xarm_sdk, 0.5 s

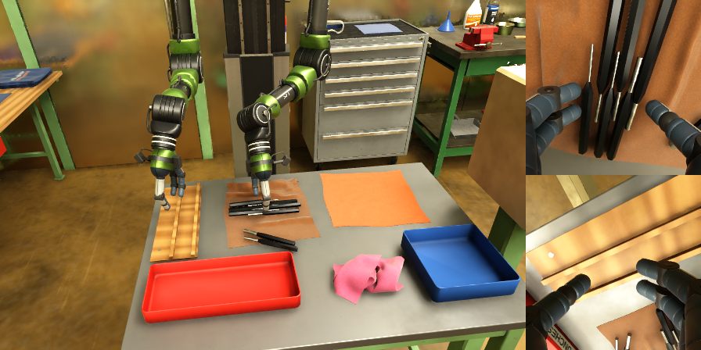R 558 -213 953, 0 1 -100, -97 23 0, 44, tips 0 -31 146, 12 30 147, -12 30 147. L 482 27 891, -1 0 -100, 97 24 -1, 62, tips 0 40 146, 12 -39 147, -12 -39 147. Base. Camera 1395 76 1560, -84 -4 -54, -3 100 -4
right.set_servo_cartesian([557.5, -213.4, 952.8, 180.0, 0.3, -103.1])
right.set_gripper_position(295)
right.move_thumb(0.0, -30.9, 145.7)
right.move_index(11.5, 30.1, 146.5)
right.move_middle(-11.5, 29.7, 146.9)
left.set_servo_cartesian([482.0, 26.7, 890.9, -179.4, 0.1, 103.9])
left.set_gripper_position(419)
left.move_thumb(0.0, 40.3, 145.6)
left.move_index(11.5, -39.0, 147.1)
left.move_middle(-11.5, -38.8, 147.2)
base.move(0.0, 0.0, 0.0)

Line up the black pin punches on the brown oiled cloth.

right.set_servo_cartesian([557.6, -213.5, 952.8, 180.0, 0.3, -103.1])
right.move_thumb(0.0, -30.7, 145.7)
right.move_index(11.5, 30.2, 146.5)
right.move_middle(-11.5, 29.4, 147.0)
left.set_servo_cartesian([481.7, 28.3, 877.4, -179.3, 0.1, 104.6])
left.set_gripper_position(507)
left.move_thumb(0.0, 46.2, 145.6)
left.move_index(11.5, -46.1, 147.1)
left.move_middle(-11.5, -45.9, 147.2)
base.move(-0.1, 0.2, 0.0)
